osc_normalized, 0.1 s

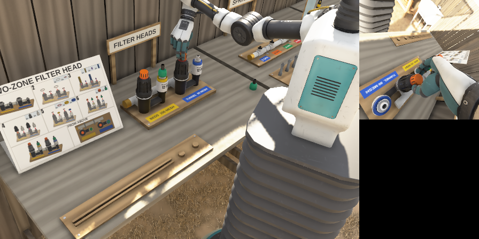R 550 -343 215, 1 1 -100, -11 99 0, 37, tips 14 21 124, 23 73 125, 7 72 125, -10 40 66, -22 39 59. Base. Camera 9 880 987, 30 -70 -65, -89 -45 6

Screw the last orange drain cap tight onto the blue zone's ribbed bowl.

[0.000, 0.000, 0.000, -0.001, 0.000, -0.043, 0.41, 0.000, 0.000, 0.000, 0.000, 0.000, 0.000, 0.000, 0.000, 0.000, 0.000, 0.000, 0.000, 0.000, 0.000, 0.000, 0.000, 0.000, 0.000]
